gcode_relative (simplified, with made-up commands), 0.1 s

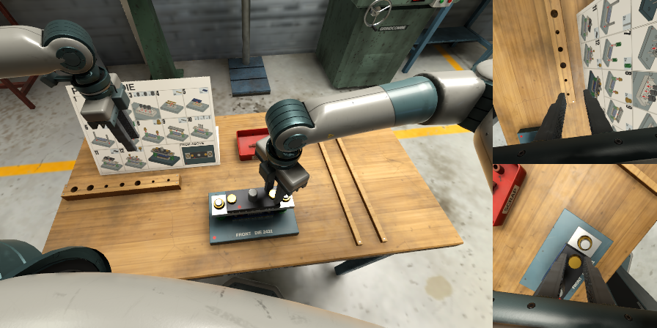R 402 -1 143, 0 0 -100, -73 -69 0, 31. L 449 401 208, 0 0 -100, 95 31 0, 34. Base. Head 12 56. Camera 125 17 683, 55 11 -83, 20 -98 0

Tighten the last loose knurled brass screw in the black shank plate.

T1 G91 G1 X-0.1 Y0.2 Z0.7 A0.1 B0.0 C11.9 S31.4
